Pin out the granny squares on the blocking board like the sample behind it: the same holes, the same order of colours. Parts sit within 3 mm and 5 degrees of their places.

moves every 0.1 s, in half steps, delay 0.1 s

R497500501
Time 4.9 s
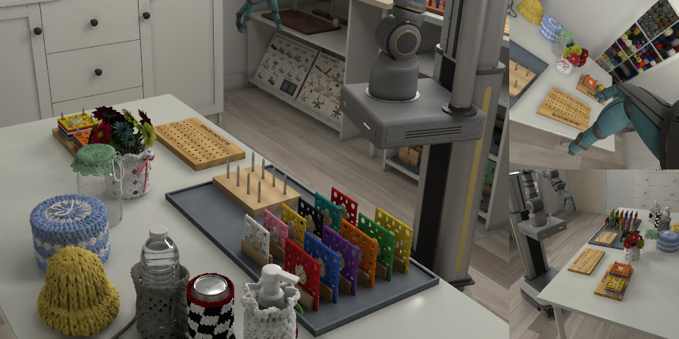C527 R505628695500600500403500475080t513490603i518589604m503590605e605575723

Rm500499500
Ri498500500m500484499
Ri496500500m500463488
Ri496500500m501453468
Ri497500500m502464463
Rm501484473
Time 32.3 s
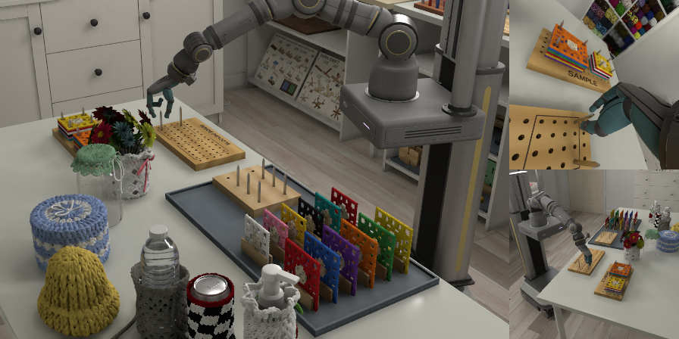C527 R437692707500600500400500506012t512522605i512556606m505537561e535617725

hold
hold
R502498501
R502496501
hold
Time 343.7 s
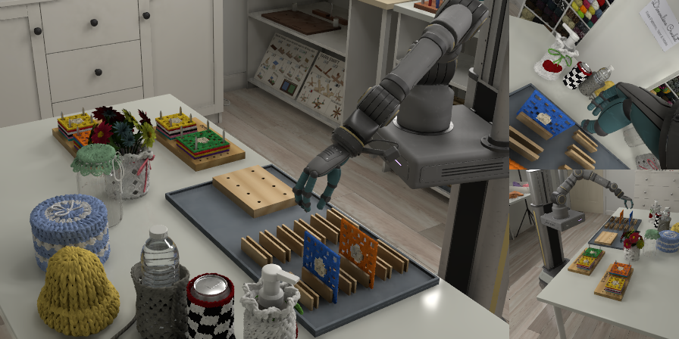C527 R530668535482598490417479448019t512524604i517556606m503555605e605603612

R510550467
R501532492
hold
R499504502
hold
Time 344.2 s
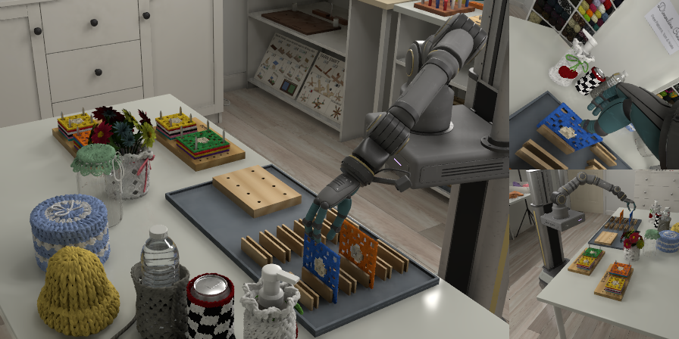C527 R532676528482598489417479448019t512524604i517556606m503555605e605609609

hold
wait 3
R497498503
hold
hold
hold
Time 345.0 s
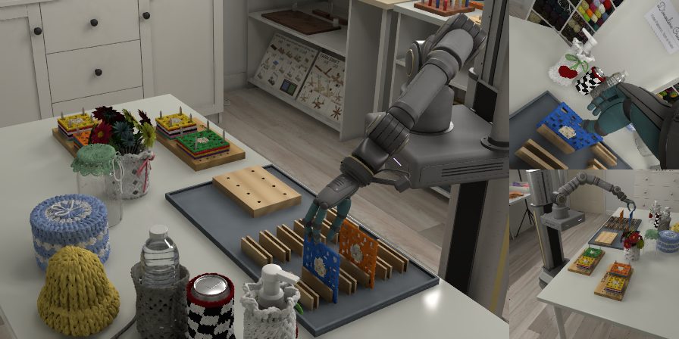C527 R532676528482598489417479448019t512524604i517556606m503555605e605609609

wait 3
R501522503t500505500i500494500m500496501
R502542501
R502544501t500505500i500493499m500495500
R499530502t500505500i500493500m500494500
Rt500504500i500494500m500494500
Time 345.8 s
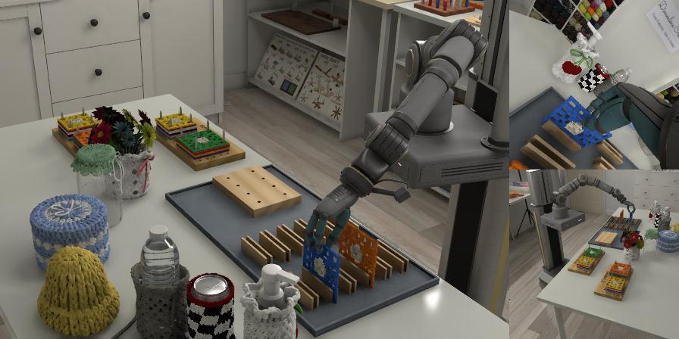C527 R532682528482598489417479448009t513528604i517549605m503550605e605611608

Rt500504500i500494500m500495500
Rt500499500i500498499m500494499
Rt500504498i500495498m500499499
Rt501508497i500495497m500499498
R499498502t501509497i500496498m500500499
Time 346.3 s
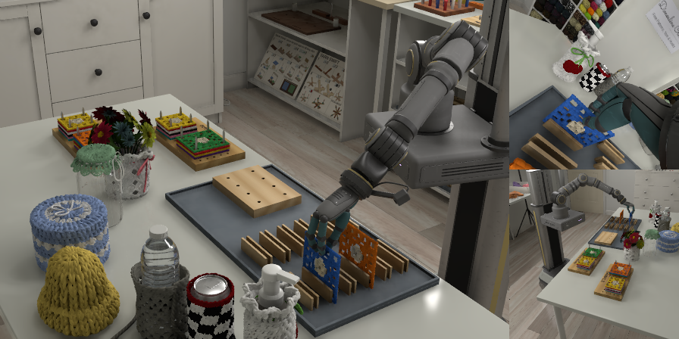C527 R532683528482598489417479448003t513530604i518545605m503546605e605612607

R499474502i500495498m500498499
R497444503
R491402511501498498500
R481376529504498495500
R460382568505498489500
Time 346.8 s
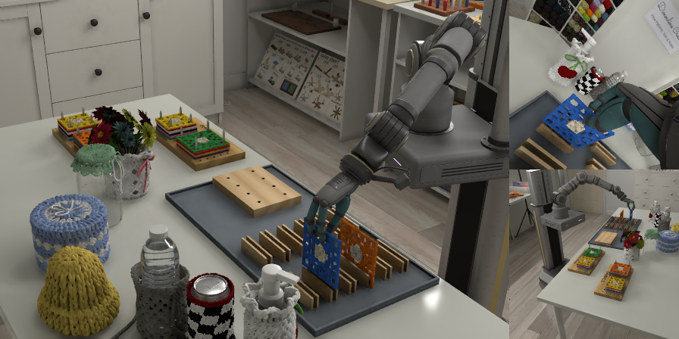C527 R532673529483598489417480447002t513531604i519545605m503546605e604608609

R437410606502502481500
R421450636492512468500
R416482649483526458500
R420502649472542449500
R427512643465554445500
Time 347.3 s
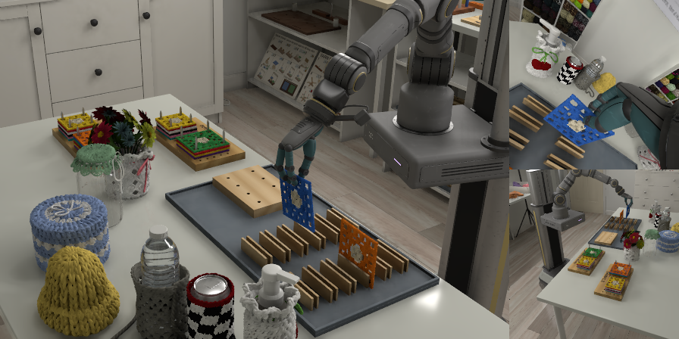C527 R517659556505598483409497459002t513531604i519545605m503546605e590588629

R437514640460562441500e455476568
R443516641460564441500e461482564
R449516643460568441500
R454518646459570443500
R462518647459572443500
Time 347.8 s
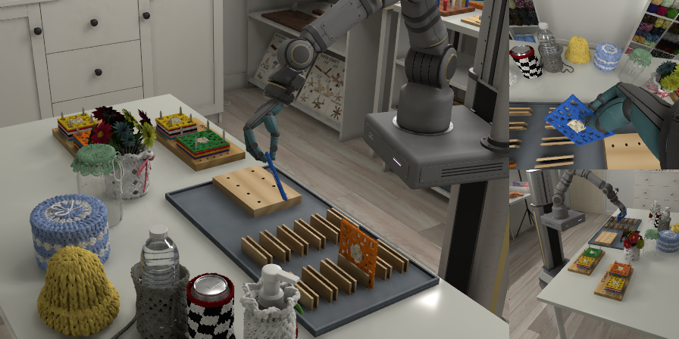C527 R506662582526583451404528497002t513531604i519545605m503546605e583584641

R468520650459574445500
R471520651460576448500
R474522650460578448500
R477522649459582449500
R475522648459586454500
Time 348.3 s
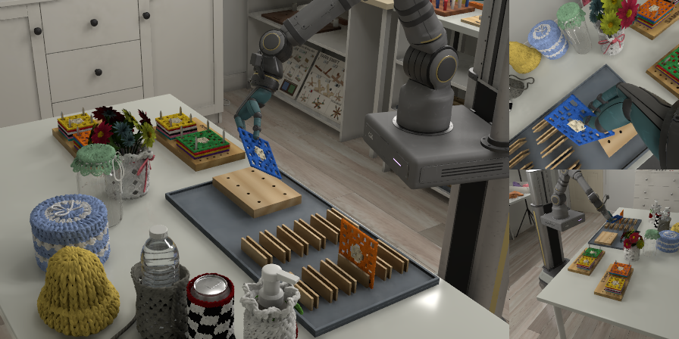C527 R499665613515552416432567529002t513531604i519545605m503546605e578582653

R476522646460590456500
R473522643458592460500
R473522639458594462500
R469522637456596466500
R463522636454596471500
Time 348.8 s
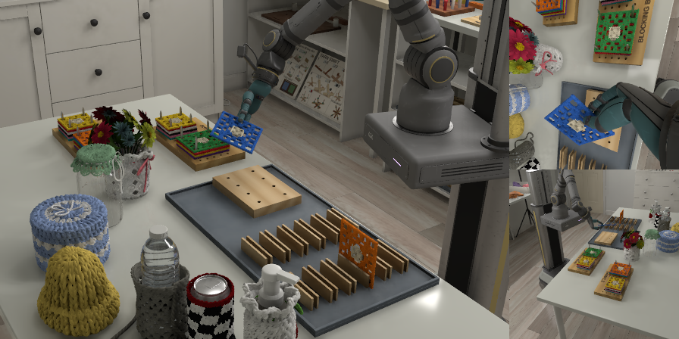C527 R492669644466526410481592533002t513531604i519545605m503546605e574583660

R456524642453594477500e462522523
R450532646460584487500
R446538644468568493500
R452552625480544500500
R461562599490524502500
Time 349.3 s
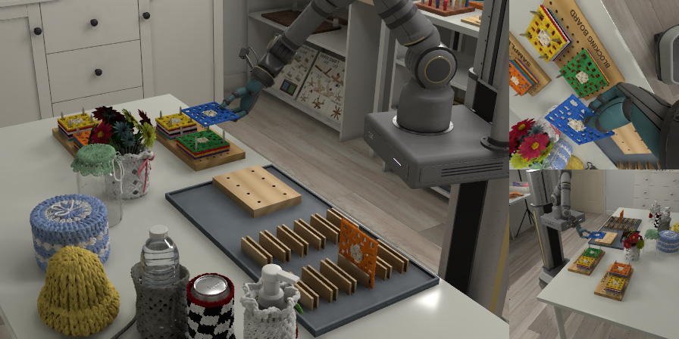C527 R481675675420509440507600506002t513531604i519545605m503546605e566589666

R479564558
R490554528
R497532507
R500516500
hold
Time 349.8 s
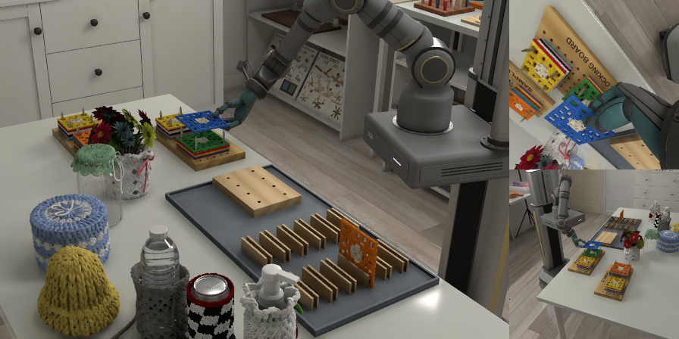C527 R477686685416507446506600503002t513531604i519545605m503546605e556599672

hold
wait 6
R501500498
hold
hold
hold
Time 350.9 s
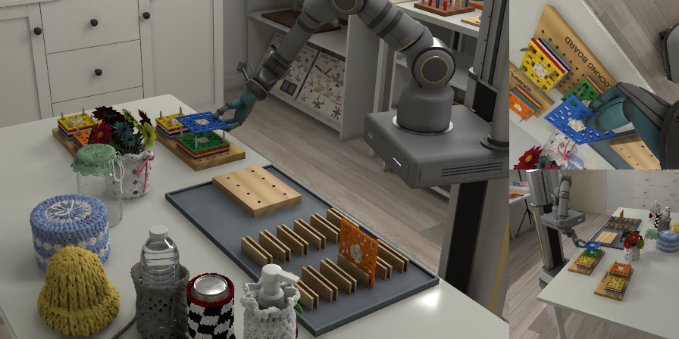C527 R477686685416507446506600504002t513531604i519545605m503546605e556599672

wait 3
R499504502499500493500
R500510504499502487500
R498512504504502480500
R497510501511500474500
R496510498516500472500
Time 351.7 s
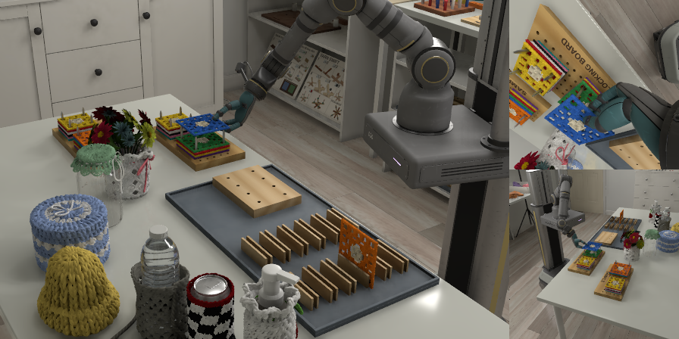C527 R477688685417514446514599504002t513531604i519545605m503546605e555599670

R496510498519500471500
R496510498517500477500
R496510498512500481500
R496506498507500488500
R498504499
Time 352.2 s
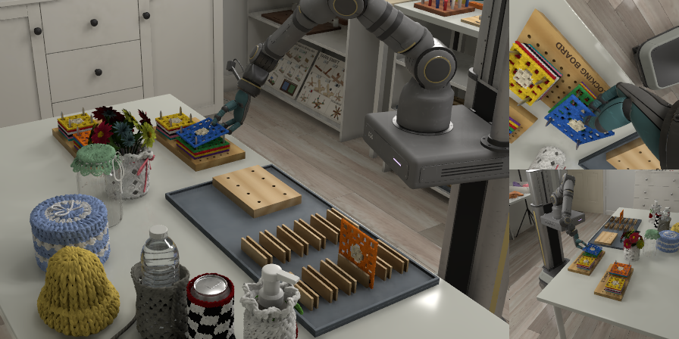C527 R476691685421533449530594515002t513531604i519545605m503546605e555600666

hold
hold
hold
R500498500t501504499i499497499m500499499
R500498500501500498500t500501500i500499500m500499500
R498496499505500493500t500499500i500501500m500501500
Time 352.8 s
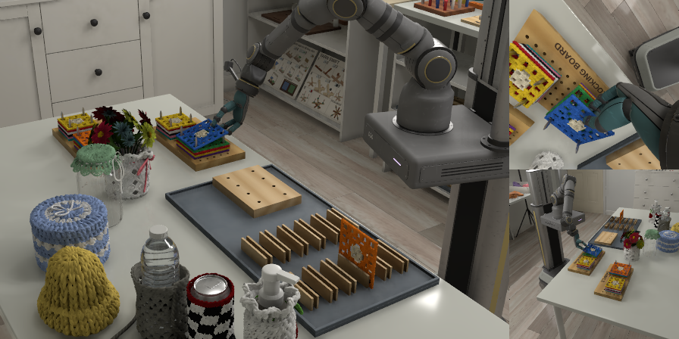C527 R476691685422537449533593516002t513530604i518545605m503546605e554600665

R496494498507500488500t500498500i500502500m500502500
R495492496512500481500t500498500i500503500m500503500
R494492498516500474500t500497500i500503500m500503500
R496494498520500469500t500494500i500508500m500508500
R499498502523500467500t500496500
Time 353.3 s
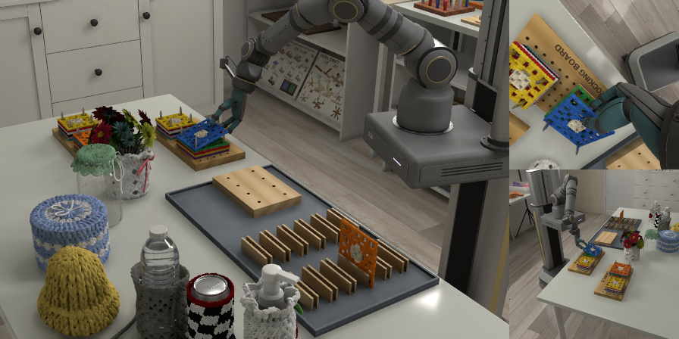C527 R476690685426547452542588522008t513528604i518548606m503549605e554601662

R505500504524500465500t500497500
R510502507523500467500
R516504509524498469500i499501500
R518506508525496472500
R511508505520496480500
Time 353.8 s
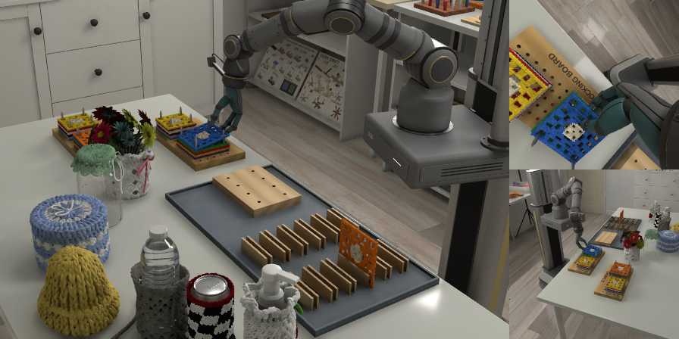C527 R478692686443573463563568537020t513523604i518555606m503556605e551608654

R503508499
R495506496503498497500
R492504494
R492502494
R496496498
